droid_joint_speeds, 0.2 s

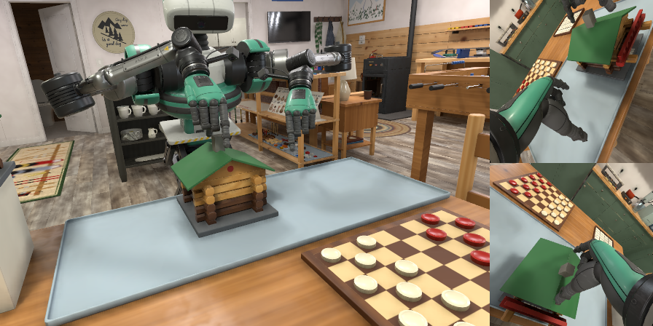R joints 95 45 -68 111 56 -89 60, 572 -120 177, 1 1 -100, 100 0 1, 72, tips 15 -12 123, 15 105 124, 6 44 74, -10 40 66, -22 39 60. L joints 109 58 -92 119 74 -57 32, 522 105 121, 0 0 -100, -82 57 0, 72, tips 15 12 122, 15 -106 123, 6 -44 74, -10 -41 66, -21 -39 59. Torso joints 153. Base. Camera 1216 -326 340, -88 36 -32, 40 91 -6

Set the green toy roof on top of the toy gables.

[0.07, 0.09, 0.11, 0.06, 0.14, -0.10, -0.07, 0.26, 0.000, 0.000, 0.000, 0.000, 0.000, 0.000, 0.000, 0.000, 0.000, 0.000, 0.000, 0.000, 0.000, 0.000, 0.000, 0.00, 0.00, 0.00, 0.00, 0.00, 0.00, 0.01, 0.25, 0.000, 0.000, 0.000, 0.000, 0.000, 0.000, 0.000, 0.000, 0.000, 0.000, 0.000, 0.000, 0.000, 0.000, 0.000, 0.000, 0.000, 0.000, 0.00]
